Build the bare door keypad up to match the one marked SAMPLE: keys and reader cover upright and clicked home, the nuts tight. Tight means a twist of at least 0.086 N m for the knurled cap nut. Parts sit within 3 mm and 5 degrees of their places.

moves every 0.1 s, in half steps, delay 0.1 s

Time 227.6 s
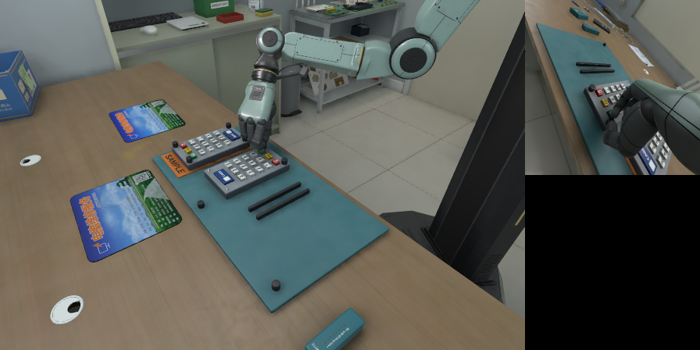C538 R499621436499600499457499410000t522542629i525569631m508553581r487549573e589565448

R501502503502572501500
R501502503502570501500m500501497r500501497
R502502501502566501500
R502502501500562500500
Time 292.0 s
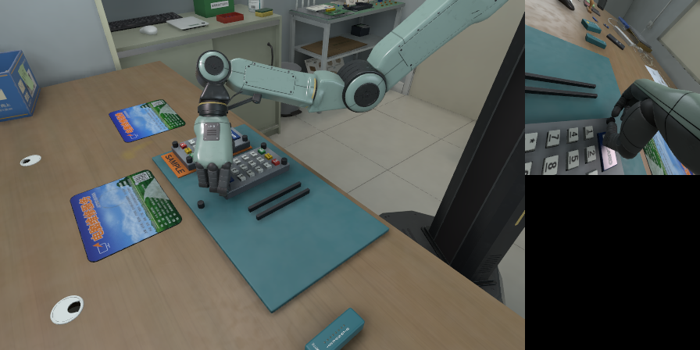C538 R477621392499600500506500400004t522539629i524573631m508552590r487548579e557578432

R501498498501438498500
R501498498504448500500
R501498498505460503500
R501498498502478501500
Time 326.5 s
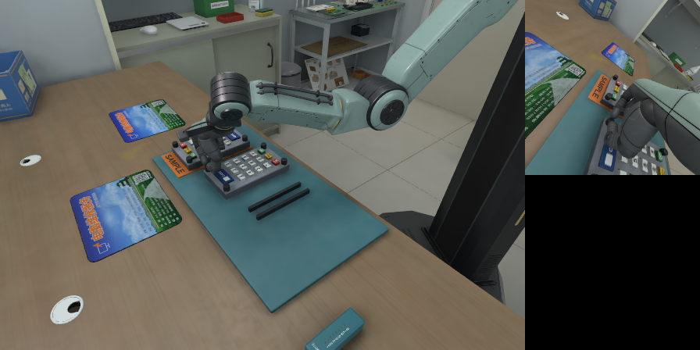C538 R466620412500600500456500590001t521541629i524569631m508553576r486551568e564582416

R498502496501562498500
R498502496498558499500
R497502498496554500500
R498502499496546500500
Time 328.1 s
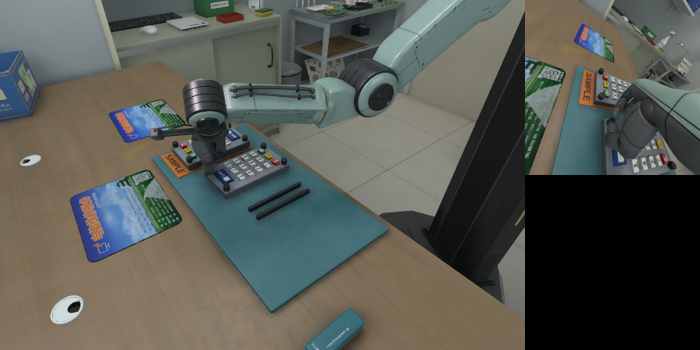C538 R465620411500600500479500598003t521540629i524570631m508553576r486551568e554571412

R499502502502430501500t501500500m500499507r500498506
R501502503500428500500i500501500m500498509r500499506
R501500503500426500500m500499509r500499507
R499500502499426502500m500500503r500499506
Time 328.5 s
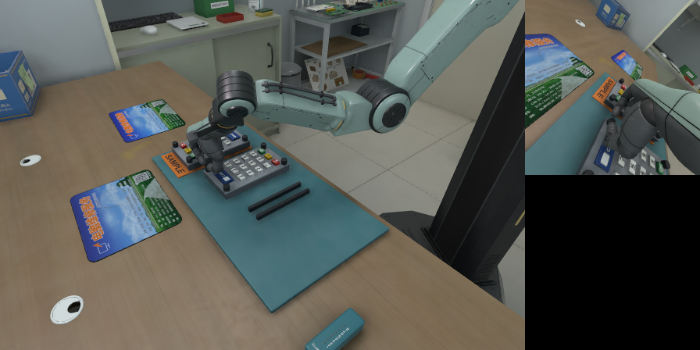C538 R465621411501600501431500573004t522539629i524573631m508552584r486549574e566584418

R499502502499430502500m500500503
R497502501499432502500m500501503
R497500501498432499500r500500501
R499500502498432499500
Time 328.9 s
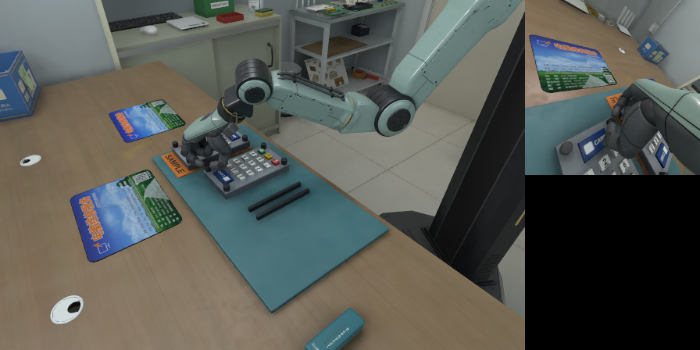C538 R465621412500600501404500527004t522539629i524573631m508552589r487548579e574591425

R497500501497434501500
R497500501497436501500
R498500499498434499500
R498500499498434499500
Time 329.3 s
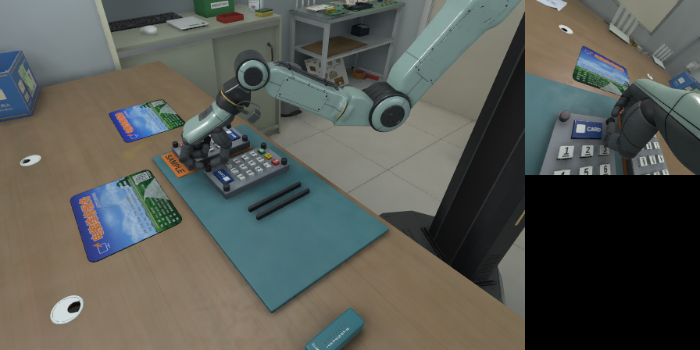C538 R464621412500600501403500476004t522539629i524573631m508553590r487548579e574592432

R498500499498434499500
R498502499498432499500
R498500499497430498500
R498500499498430496500
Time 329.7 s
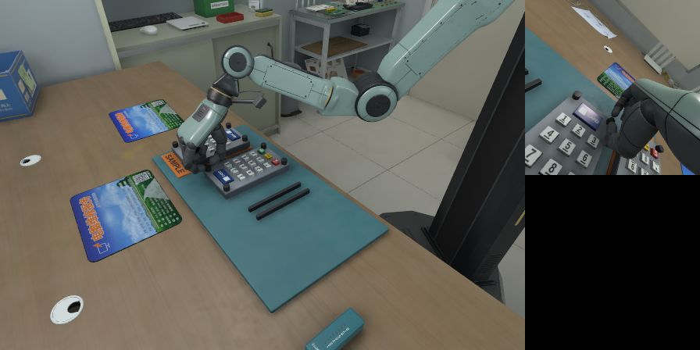C538 R464621411499600501427500431004t522539629i524573631m508553590r487548579e567588437

R498498499499430497500
R498498499498430499500
R499498497498434499500
R501498498501440498500
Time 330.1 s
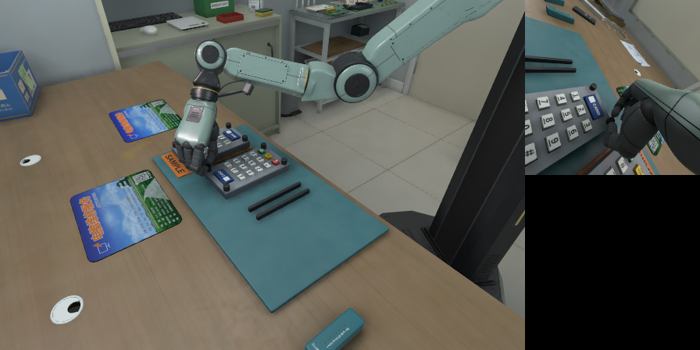C538 R464621411499600501473500404004t522539629i524573631m508553590r487548580e554576440

R501498498504446498500
R499498497504452498500
R501498498504462500500
R503498499504472500500
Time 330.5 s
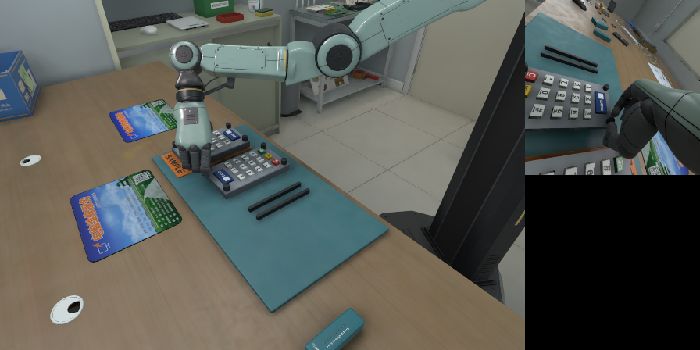C538 R464621411499600503513503401004t522539629i524573631m508553590r487548580e542560440

R503500499503484499500
hold
R500500500
R500500500500500500500
hold
Rt500501500i500498500
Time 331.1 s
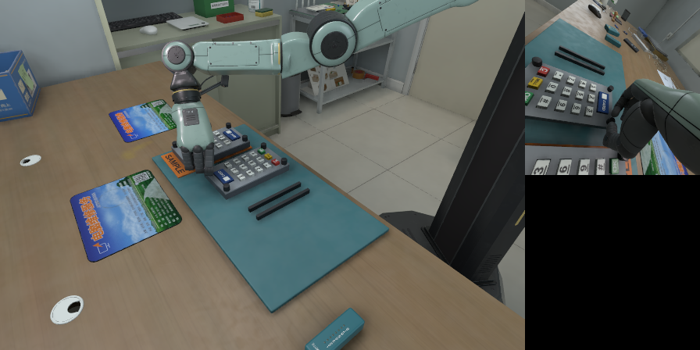C538 R464621410499600504523504403004t522539629i524573631m508553590r487548580e538553438

Rt500505500i500495500
R498500499500504500500i500495500
R497500501498520499500i501494500
R499500502496536500500t500500499i500498499
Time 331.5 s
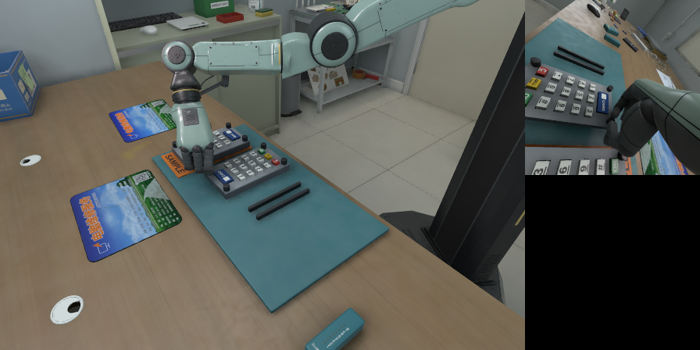C538 R464621410499600504520504402000t522542629i524570632m508553590r487548580e538553438

R501502503494546501500t501503497i501496497m500500498r500501498
R500502504494552501500t501504497m500499496r500500496
R501502503496558500500
R501500503498564499500m500500496r500500497
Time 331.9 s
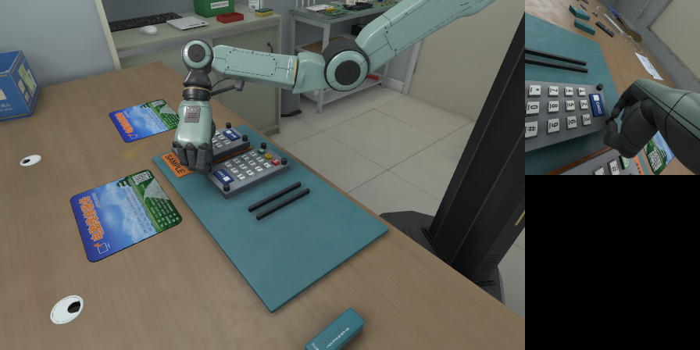C538 R464621411500600501483501401000t522541628i524569631m508552587r487548577e548569440

R501500503500566500500t501505498m500500496r500500497
R502502501501568503500t502506498i501494498m500500496r500500497
R502502501501570503500t502507497i501494497m500500496r500501497
R502502501500570500500i501493497m500500496r500501497
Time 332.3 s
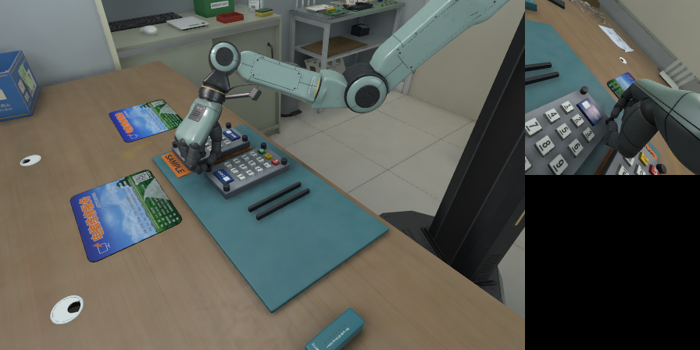C538 R464621411500600500437500423000t522542629i525569631m508552582r487548573e561583439

R502502501500568500500m500500496r500501497
R503502499500566500500m500501497r500501497
R503502499502566501500
R503502499502566501500
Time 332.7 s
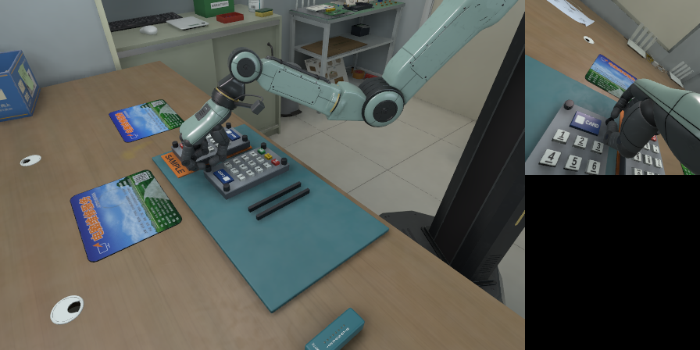C538 R464621412500600500406500465000t522542629i524569631m508553577r486550569e571590435

R501502498502564501500m500501499r500502499
R501502498500564500500
R501502498500566500500
R501502498503568499500
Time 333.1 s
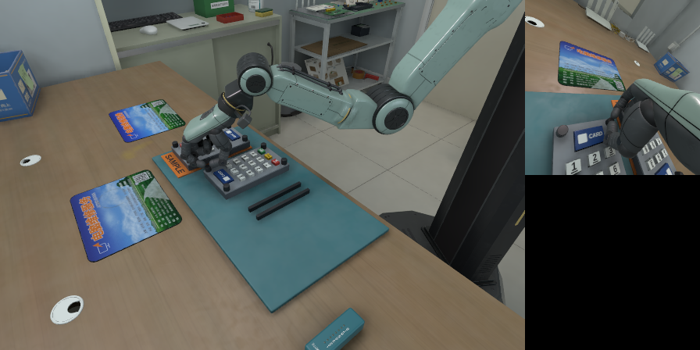C538 R465621412500600499401500514001t522541629i524569631m508554576r486552568e575592429

R502502497503568499500
R500502496503570499500
R500502496501572498500
R499502497501572498500
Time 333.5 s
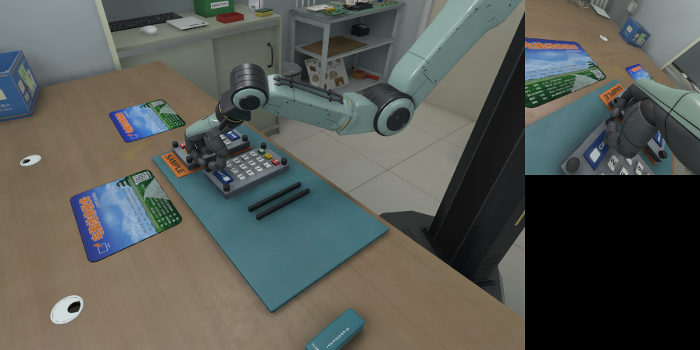C538 R465621412500600500422500562001t521541629i524569631m508554576r486552568e571589422

R499502497501572498500
R499502497503572499500
R498502496503570499500
R498502496501566498500
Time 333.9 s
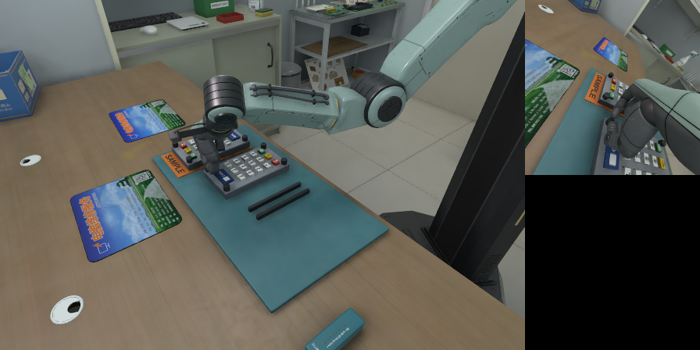C538 R466621412499600500466499594001t521541629i524569631m508554576r486552568e561579415

R498502496498560499500
R498502496497556498500
R497502498497546498500
R497502498496536500500
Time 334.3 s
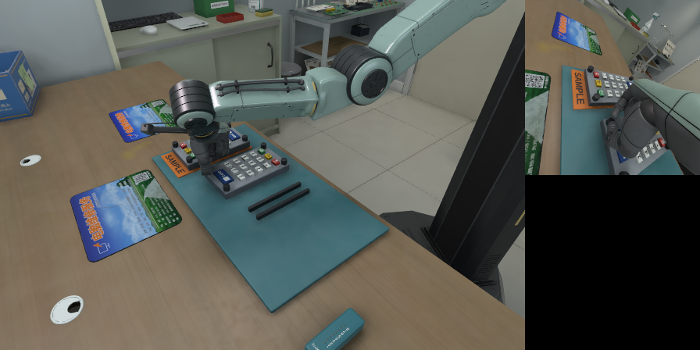C538 R466621411499600499511501599001t521541629i524569631m508554576r486552568e549563410

R498502499496522500500
R498502499497508498500
hold
hold
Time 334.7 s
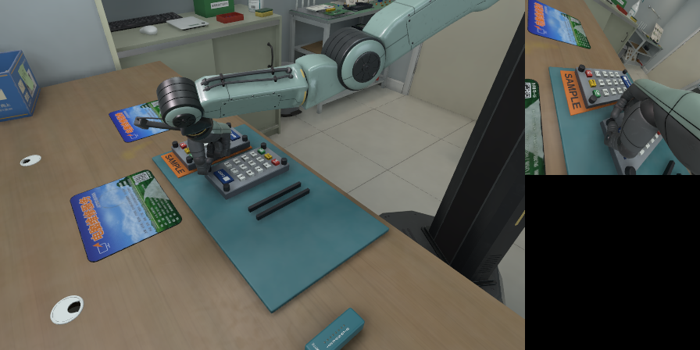C538 R466621411499600497524503597001t521541629i524569631m508554576r486552568e544555410

R498502499501496498500t502505498i501496499
R498502499501492498500t500501500i500499500
R497502498503474499500t500499500i500501500
R498502499506458499500
